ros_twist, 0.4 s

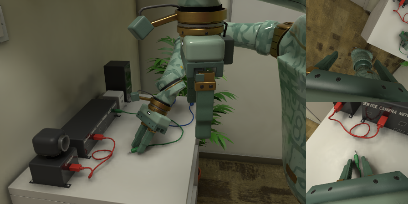R 566 -125 816, 49 30 -82, 51 -86 -1, 27. L 434 199 1089, 0 0 -100, 0 -100 0, 110. Base. Camera 488 591 1280, 4 -91 -41, -100 -2 -4

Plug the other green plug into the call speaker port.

right_twist: {linear: {x: -0.001, y: -0.003, z: 0.005}, angular: {x: 0.00, y: 0.00, z: 0.00}}
right_gripper: {position: 0.000}
left_twist: {linear: {x: 0.000, y: 0.000, z: 0.000}, angular: {x: 0.00, y: 0.00, z: 0.00}}
left_gripper: {position: 0.110}
cmd_vel: {linear: {x: 0.000, y: 0.000}, angular: {z: 0.000}}
